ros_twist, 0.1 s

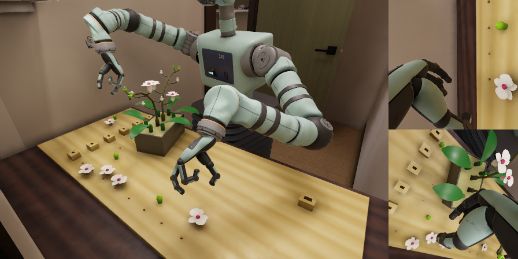R 576 -47 246, 62 19 -76, -78 19 -59, 17, tips 13 19 105, 12 61 105, 6 36 62. L 552 417 132, 16 52 -84, -95 30 0, 39, tips 13 -4 96, 13 -74 97, 5 -36 62. Base. Camera 759 692 474, -52 -70 -49, -80 61 -3

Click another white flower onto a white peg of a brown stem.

right_twist: {linear: {x: 0.000, y: 0.000, z: 0.000}, angular: {x: 0.00, y: 0.00, z: 0.00}}
right_gripper: {position: 0.018}
right_thumb: {thumb_x: 0.000, thumb_y: 0.000, thumb_z: 0.000}
right_index: {index_x: 0.000, index_y: 0.000, index_z: 0.000}
right_middle: {middle_x: 0.000, middle_y: 0.000, middle_z: 0.000}
left_twist: {linear: {x: 0.002, y: 0.001, z: -0.019}, angular: {x: 0.00, y: 0.00, z: 0.00}}
left_gripper: {position: 0.039}
left_thumb: {thumb_x: 0.000, thumb_y: 0.000, thumb_z: 0.000}
left_index: {index_x: 0.000, index_y: 0.000, index_z: 0.000}
left_middle: {middle_x: 0.000, middle_y: 0.000, middle_z: 0.000}
cmd_vel: {linear: {x: 0.000, y: 0.000}, angular: {z: 0.00}}
